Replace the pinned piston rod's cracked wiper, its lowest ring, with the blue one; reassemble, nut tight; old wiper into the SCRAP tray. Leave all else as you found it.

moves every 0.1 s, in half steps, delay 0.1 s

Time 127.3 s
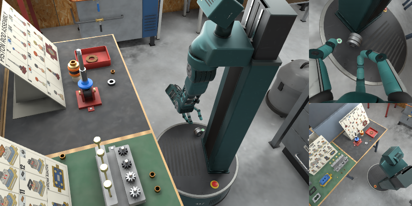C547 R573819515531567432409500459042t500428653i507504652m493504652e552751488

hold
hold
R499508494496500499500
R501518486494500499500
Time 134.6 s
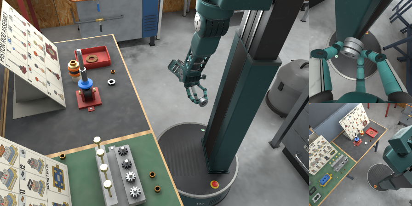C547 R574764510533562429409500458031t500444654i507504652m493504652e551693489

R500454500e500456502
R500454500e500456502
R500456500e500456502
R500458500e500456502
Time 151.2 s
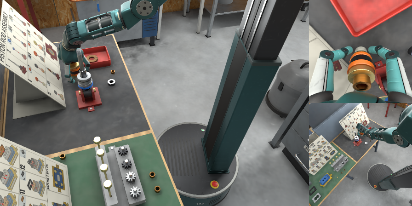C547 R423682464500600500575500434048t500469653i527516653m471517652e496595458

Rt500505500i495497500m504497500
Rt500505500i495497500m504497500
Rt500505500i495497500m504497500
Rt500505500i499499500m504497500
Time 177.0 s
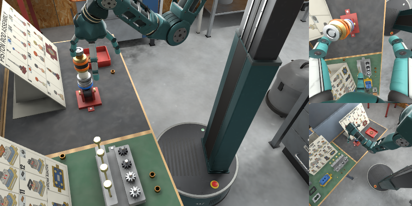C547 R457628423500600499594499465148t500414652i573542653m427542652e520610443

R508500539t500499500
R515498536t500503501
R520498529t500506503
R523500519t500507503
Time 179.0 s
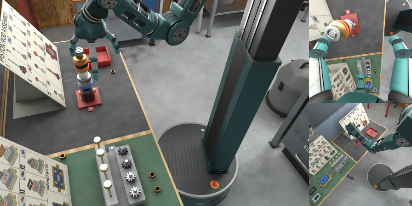C547 R457628423500600499594500465148t500414652i573542653m427542652e520610443

R505500532t500501500
Rt500504501
Rt500505502
Rt500506503
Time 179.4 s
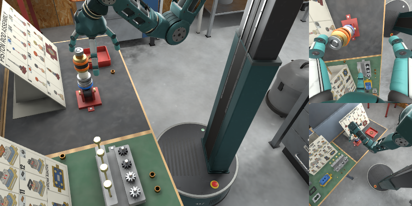C547 R457628428500600499594500465148t500409650i573542653m427542652e521611445

Rt500507503
Rt500509504
R507500506t500510504
R515500517t500510504
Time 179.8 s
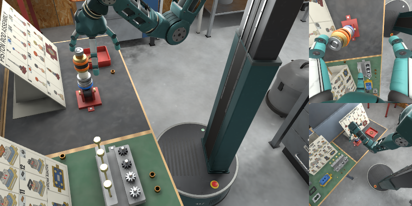C547 R457628428499600500593500464148t500411650i573542653m427542652e521611445

R522500521t500511504
R527500518
R527500508t500510503
R525502497
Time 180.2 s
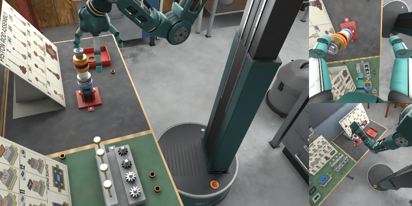C547 R460628432499600500593500463148t500415652i573542653m427542652e523612447

R519502488
R512500480t500501501
R505500477t500496499
R500500469t500495499
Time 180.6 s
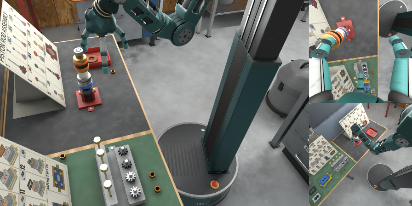C547 R464628430500600500593500463148t500422655i573542653m427542652e526613446

R491500465t500493498
R481500463t500492497
R474500470t500490496
R469500481t500489496
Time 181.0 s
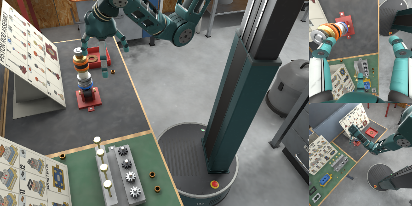C547 R464628424500600500593500463147t500423655i573542653m427542652e523612443

R469500493t500487495
R472498506t500487495
R478498516
R485498521t500493497
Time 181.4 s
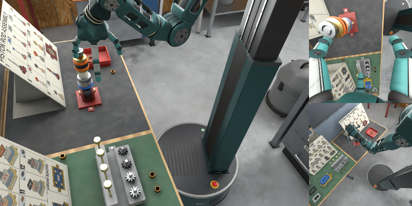C547 R459629422501600500593499464148t500415652i573542653m427542652e521610442

R495500525t500498499
R502500529t500501501
R508500530t500503502
R514500530t500505502
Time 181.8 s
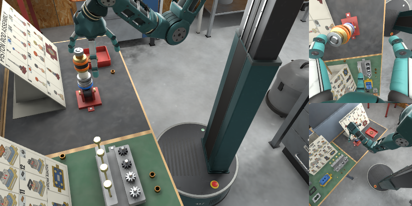C547 R457628427500600500593500464148t500407649i573542653m427542652e521611445

R519500525t500507503
R523500519t500508503
R521500508t500507503
R519500498t500506502
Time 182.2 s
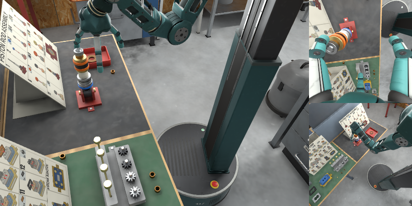C547 R460628432500600499593500464148t500412651i573542653m427542652e523613447

R517500487
R512500480
R507500475
R501500467
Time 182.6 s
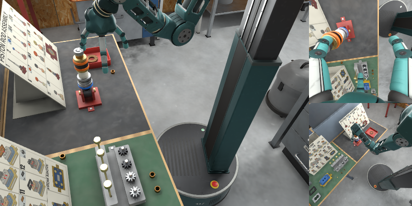C547 R464628431500600500593500463148t500417653i573542653m427542652e525613447

R490500459500496500500
R481500455
R471502461t500495499
R468502477t500492498
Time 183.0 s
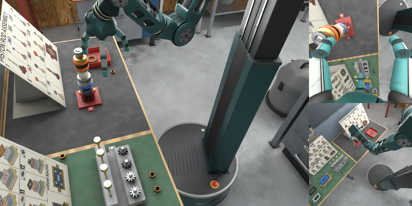C547 R464628425500600500592500462147t500423655i573542653m427542652e524612444

R469500493t500490497
R474498507t500490496
R481498514t500492497
R485498521t500492497
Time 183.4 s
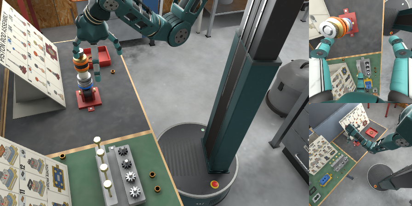C547 R459629422501600500593499464148t500419654i573542653m427542652e521610442

R492498529
R500498537
R508498539
R517500536t500502501
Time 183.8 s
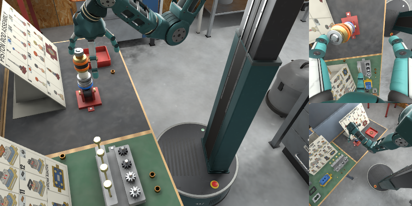C547 R457628426500600500594500465148t500410650i573542653m427542652e520610444

R521500527t500505502
R523500517t500506502
R521500507t500506502
R519500498t500505502
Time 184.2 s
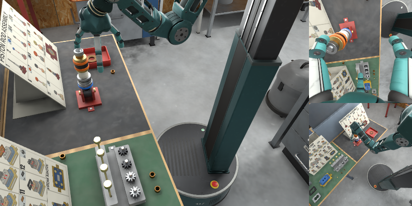C547 R461628432500600500593500464148t500412651i573542653m427542652e523612447

R519500490
R522500482t500503501
R522500472
R519500461
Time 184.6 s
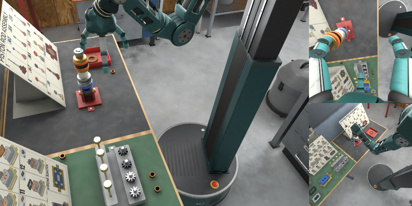C547 R465628431500600500593500463148t500416653i573542653m427542652e526614447

R505500456
R486500460t500499500
R470500469
R461500481
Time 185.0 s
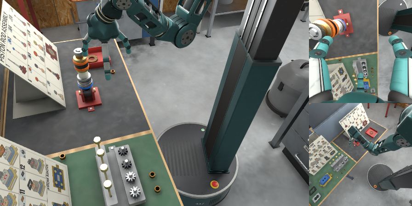C547 R466628422500600500593500464148t500417653i573542653m427542652e526613443

R460500496t500499500
R459500508
R463500519
R469498528
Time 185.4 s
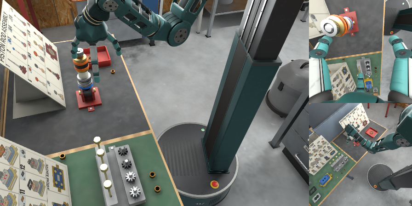C547 R458629421500600500593500464148t500415653i573542653m427542652e520609441

R480498537
R493500541
R501500535
hold
